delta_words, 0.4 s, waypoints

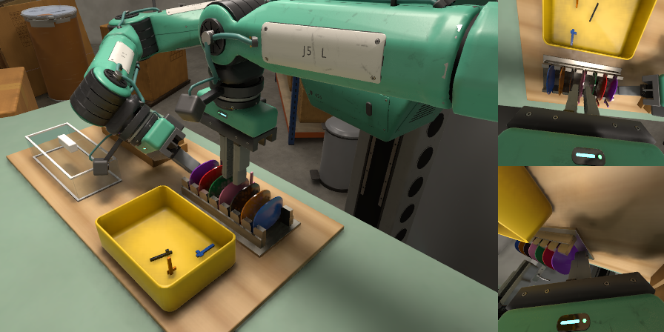R -80 376 535, 74 68 -6, -43 53 73, 0. L -21 317 457, -4 100 3, -72 -5 69, 12. Camera 1267, 0 56 83, 100 0 0

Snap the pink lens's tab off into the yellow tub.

R left 3 down 16 away 3 tipaway 1 tipleft 2 open 1 L right 31 down 2 away 37 tipaway 0
